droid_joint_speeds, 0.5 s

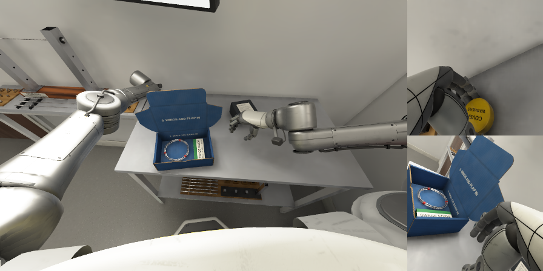R joints 51 85 -82 143 20 -32 58, 476 -199 923, 13 12 -98, 69 70 18, 48, tips 13 19 134, 25 83 135, 6 83 136, -11 83 131. L joints 74 21 -97 29 79 -34 44, 901 222 796, 0 0 -100, -100 -9 0, 59, tips 12 -11 134, 25 -85 135, 6 -86 135, -11 -88 132. Torso joints 708. Base. Head -6 53. Camera 130 -10 1398, 60 -6 -80, -11 -99 0

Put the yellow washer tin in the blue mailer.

[0.00, 0.00, 0.00, 0.00, 0.00, 0.00, 0.00, 0.54, 0.000, 0.000, 0.000, 0.000, 0.000, 0.000, 0.000, 0.000, 0.000, 0.000, 0.000, 0.000, 0.00, 0.00, 0.00, 0.00, 0.00, 0.00, 0.00, 0.63, -0.001, -0.016, -0.002, 0.000, 0.009, -0.002, 0.000, 0.004, 0.000, 0.000, 0.015, 0.000, 0.000, 0.000, 0.000, 0.000, 0.00, 0.00]
